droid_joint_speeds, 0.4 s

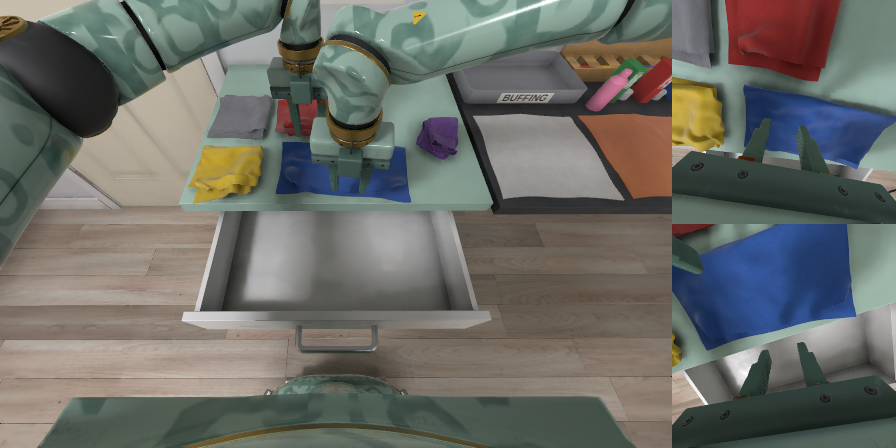R joints 126 14 -113 103 -102 82 -113, 498 -23 826, 6 0 -100, -10 -99 0, 37. L joints 107 8 -90 59 -123 113 10, 627 50 834, -9 -1 -100, -7 -100 2, 37. Torso joints 165. Base. Head 0 60. Camera 216 0 1178, 50 0 -87, 0 -100 0

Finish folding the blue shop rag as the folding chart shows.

[-0.10, -0.10, -0.05, -0.23, 0.01, -0.03, -0.20, 0.66, -0.07, -0.49, -0.04, -0.74, 0.04, -0.07, -0.20, 0.67, 0.000, 0.000, 0.000, 0.000, 0.00, 0.00]
